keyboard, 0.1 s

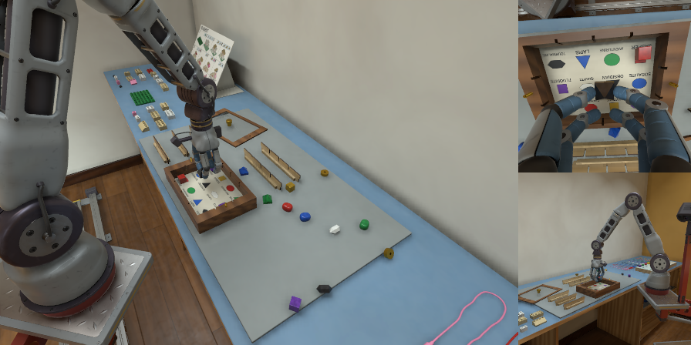R -159 546 685, 0 100 -1, -49 1 87, 24, tips 18 -20 147, 18 20 147, -18 15 145, -18 -14 145. Base. Camera 1402, 0 63 77, 100 0 0

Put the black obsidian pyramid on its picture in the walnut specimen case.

> a1 f9 w4 q1 x15
